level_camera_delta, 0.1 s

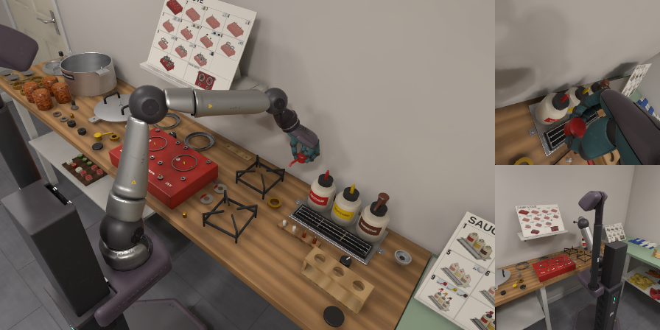R 216 701 869, 0 100 -1, 100 0 -8, 19, tips 16 28 124, 24 63 125, 6 63 126, -10 43 56, -22 42 51. Base. Camera 942, 3 65 76, 100 -5 0

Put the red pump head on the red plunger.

R574504512501493500485t502522493i498490497m500489496r500500500l501500500 B500500500
